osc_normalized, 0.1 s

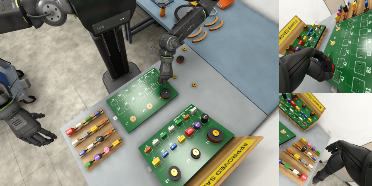R 454 -410 245, 0 0 -100, 99 14 0, 81, tips 13 -10 103, 18 89 104, 3 90 105, -11 90 102, -24 88 86. L 431 116 70, -1 1 -100, -87 49 1, 31, tips 13 -17 104, 21 -60 105, 5 -60 105, -8 -34 48, -18 -35 43. Base. Camera 658 -136 702, -32 15 -94, 48 88 -2

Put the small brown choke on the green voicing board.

[0.000, 0.000, 0.000, 0.000, 0.000, 0.000, -1.00, 0.000, 0.000, 0.000, 0.000, 0.000, 0.000, 0.000, 0.000, 0.000, 0.000, 0.000, 0.000, 0.000, 0.000, 0.000, 0.087, -0.118, 0.000, 0.002, 0.002, 0.105, 0.60, 0.000, 0.000, 0.000, 0.000, 0.000, 0.000, 0.000, 0.000, 0.000, 0.000, 0.000, 0.000, 0.000, 0.000, 0.000, 0.000, 0.000, 0.000]
